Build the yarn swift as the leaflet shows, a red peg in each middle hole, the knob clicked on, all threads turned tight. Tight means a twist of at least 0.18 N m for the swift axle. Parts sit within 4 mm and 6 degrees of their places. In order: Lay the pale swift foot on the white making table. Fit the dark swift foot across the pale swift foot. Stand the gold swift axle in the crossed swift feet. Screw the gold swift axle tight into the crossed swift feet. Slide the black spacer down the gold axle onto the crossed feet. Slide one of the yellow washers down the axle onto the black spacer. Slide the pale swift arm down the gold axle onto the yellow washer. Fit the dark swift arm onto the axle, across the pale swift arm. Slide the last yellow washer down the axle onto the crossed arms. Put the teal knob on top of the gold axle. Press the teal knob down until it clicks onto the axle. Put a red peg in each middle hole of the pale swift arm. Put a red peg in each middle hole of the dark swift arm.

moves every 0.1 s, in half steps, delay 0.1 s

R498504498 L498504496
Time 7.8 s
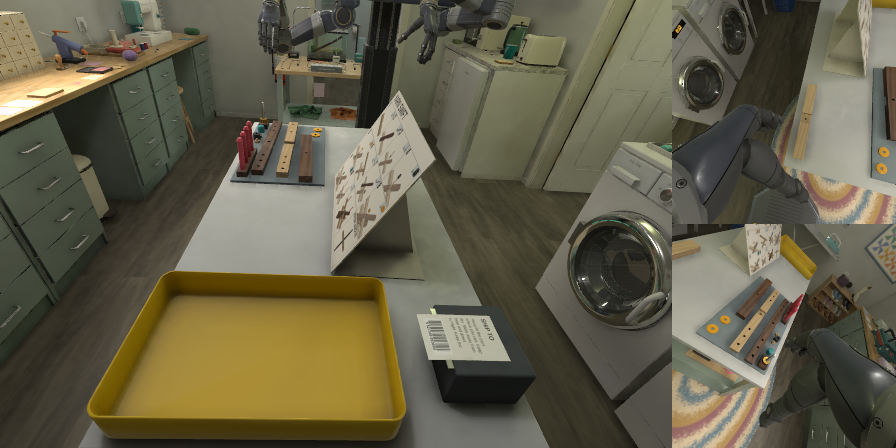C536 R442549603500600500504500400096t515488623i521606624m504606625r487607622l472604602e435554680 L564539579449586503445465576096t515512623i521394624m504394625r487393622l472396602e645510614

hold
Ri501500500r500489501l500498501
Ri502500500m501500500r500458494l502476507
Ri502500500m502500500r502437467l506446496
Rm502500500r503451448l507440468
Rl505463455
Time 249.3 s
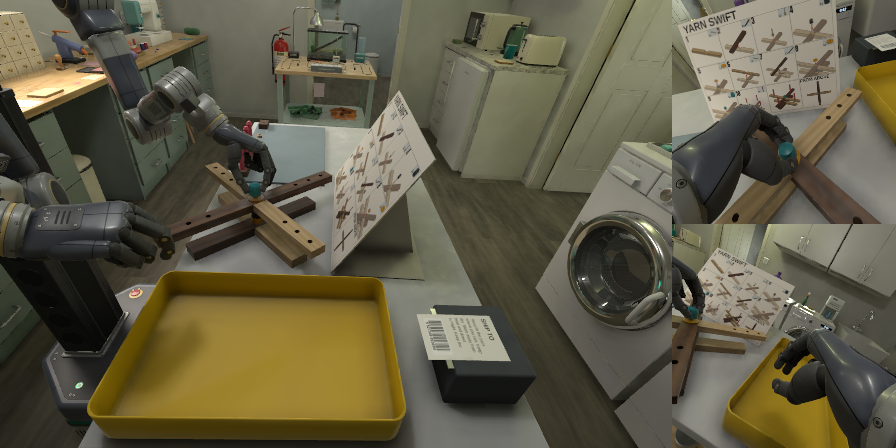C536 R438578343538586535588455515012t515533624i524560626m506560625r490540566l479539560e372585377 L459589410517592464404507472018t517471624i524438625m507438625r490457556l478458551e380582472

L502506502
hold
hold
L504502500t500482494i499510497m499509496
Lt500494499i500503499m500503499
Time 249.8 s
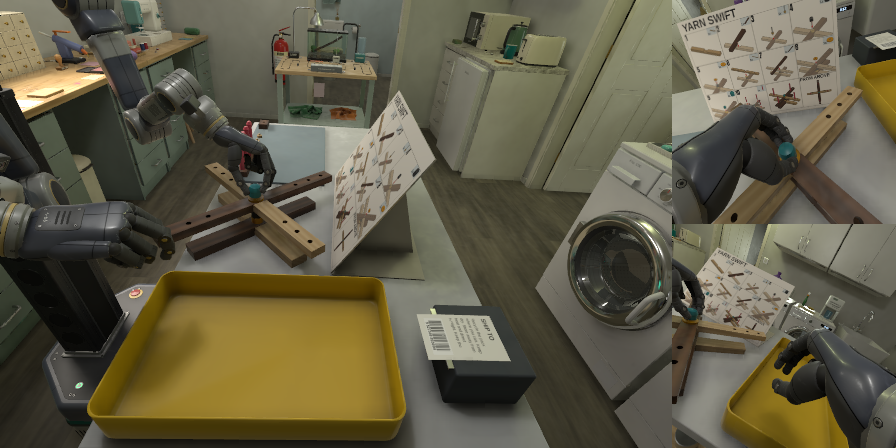C536 R438578343538586535588455515012t515533624i524560626m506560625r490540566l479539560e372585377 L459590410517592464404507472018t517472624i524438625m506438625r490457556l478458551e380582472

Lt500501500i500499500m500499500
L502502502t500502500i499498500m500498500
Lt500503500i499497500m500497500
L502500502t500503500i500496500m500496500
L504490500t499509500i500489500m500490500r500502504l501502502
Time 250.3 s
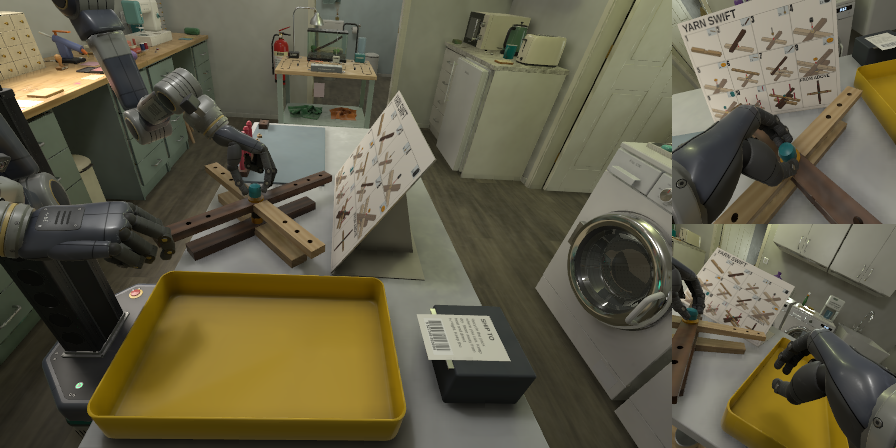C536 R438578343538586535588455515012t515533624i524560626m506560625r490540566l479539560e372585377 L459589410517592464404507472026t517475624i524434625m506434625r490457556l478458551e380582472

L504478500t499507500l501502503
L502470500504500498500t499504500i500494500r500502507l501502506
L502468500509500495500t499501500
L502476500517500492500
L502488498525500489500r500500502l500500502
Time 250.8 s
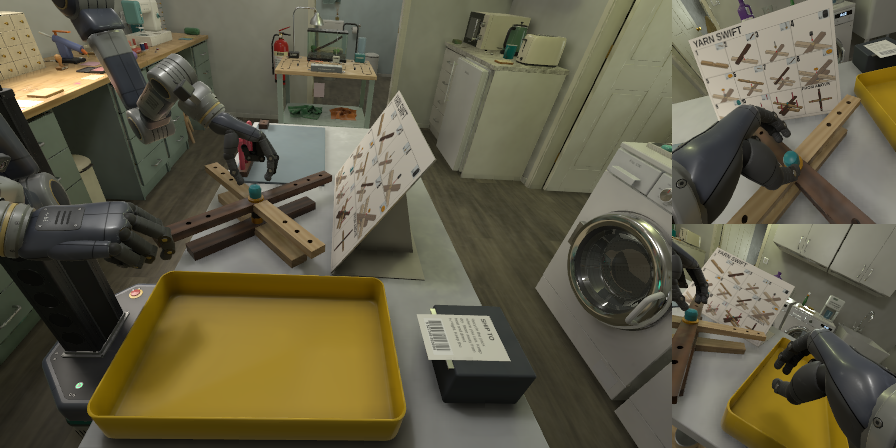C536 R438578343538586535588455515012t515533624i524560626m506560625r490540566l479539560e372585377 L459581410521593470405512472042t515482624i524425625m506425625r490460563l479461557e384581470

L500496498529500489500r500500502l500500502
L500496498529500489500
L500498498527500489500r500500501
L502498498523500489500
L502500498517500492500
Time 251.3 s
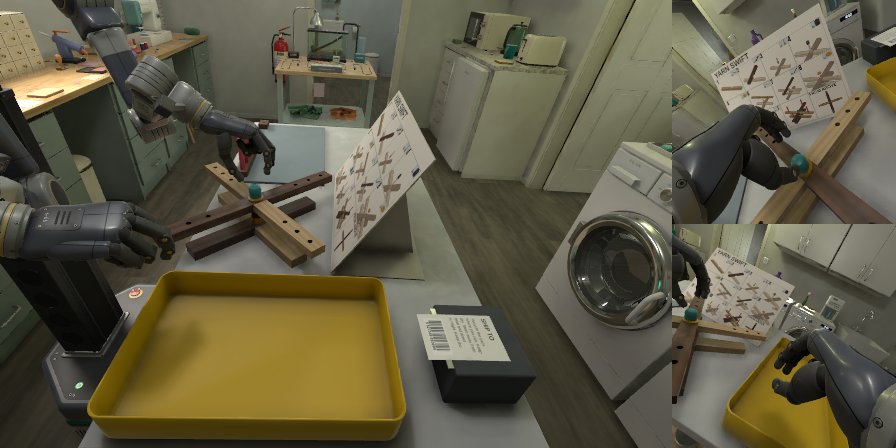C536 R438578343538586535588455515012t515533624i524560626m506560625r490540566l479539560e372585377 L459579411531595494407529477042t515482624i524425625m506425625r490460566l479461559e386579467

L502502500511500495500
hold
hold
Li500499500
L502502500t515492501i501489500m500495502r500500502
Lt540474494i502468496m500479503r500502515l501502505
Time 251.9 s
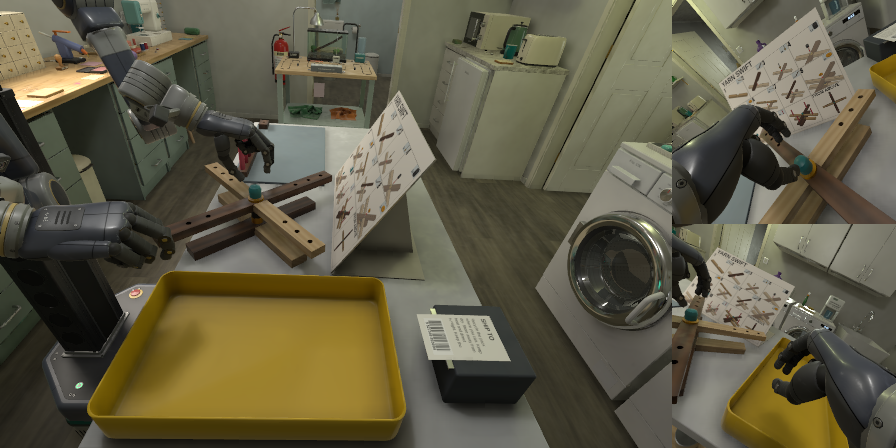C536 R438578343538586535588455515012t515533624i524560626m506560625r490540566l479539560e372585377 L458579411533594499408532479042t519481625i524422625m506424626r490460566l479461559e386579466

Lt551453478i502447483m499452498r496477547l497493528
Lt535439461i501451477m498440484r492426547l487458544
L504504502t501438455m498453480r492397511l478424523
Lt486459469i500489491r496422483l485426495
Lt490483487i500493493m500490491r500474487l494464487
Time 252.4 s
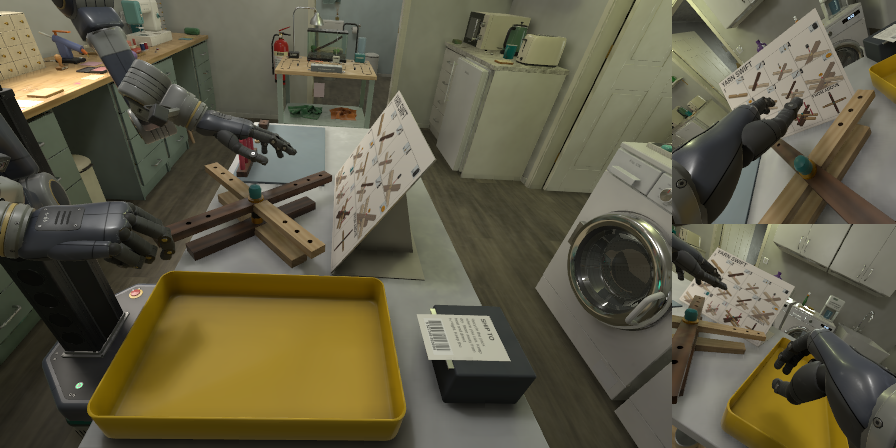C536 R438578343538586535588455515012t515533624i524560626m506560625r490540566l479539560e372585377 L458579411533594498408532479028t563402577i526362603m504355610r482364606l460391597e387579466

Lt497500501i497505506m500502501r501498498l499489492
Lt497515511i491535523m499543518r501521513l500505504
Lt488529514i491569527m500589502r504570511l507539514
Lt476540507i495574515m502591464r507592476l516573495
Lt469541495i500554501m503554453r506569450l516567466
